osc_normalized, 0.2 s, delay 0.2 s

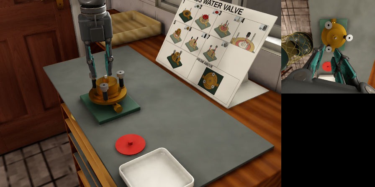R 648 -34 1053, 0 1 -100, 80 -60 -1, 30. Camera 197 -589 1405, 63 57 -53, 65 -76 -5

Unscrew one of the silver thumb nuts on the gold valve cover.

[0.000, 0.000, 0.000, 0.000, 0.000, 0.000, 0.47]
